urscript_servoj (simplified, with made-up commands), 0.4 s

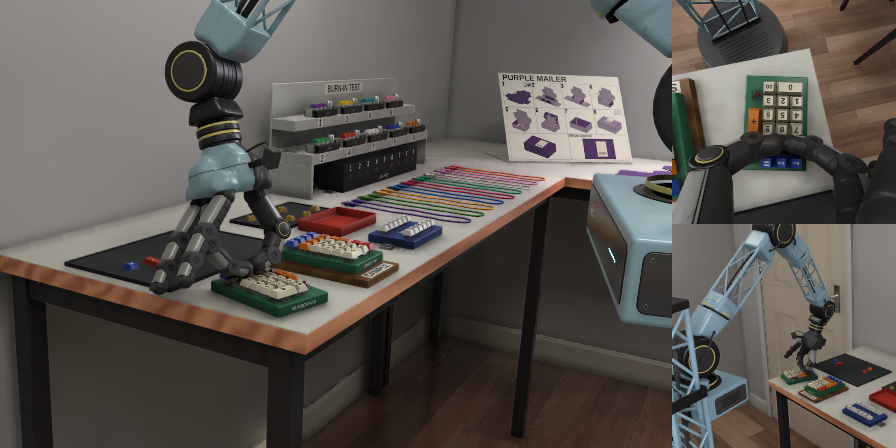R joints 15 40 12 107 2 54 -66, 608 -19 30, -33 19 -93, 51 86 0, 0, tips 0 -13 158, 30 125 157, 0 8 161, -30 124 157. Torso joints 456. Camera 286 900 340, 21 -95 -24, -97 -23 4
servoj([0.2689, 0.7058, 0.2038, 1.8640, 0.0374, 0.9374, -1.1506])
rq_move(255)
set_thumb([0.000, -0.013, 0.158])
set_index([0.030, 0.125, 0.157])
set_middle([0.000, 0.008, 0.161])
set_ring([-0.030, 0.124, 0.157])
set_torso([0.456])

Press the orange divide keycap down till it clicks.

servoj([0.2681, 0.7239, 0.2022, 1.8621, 0.0347, 0.9227, -1.1513])
set_thumb([0.000, -0.009, 0.156])
set_index([0.030, 0.118, 0.162])
set_middle([0.000, 0.001, 0.156])
set_ring([-0.030, 0.118, 0.163])
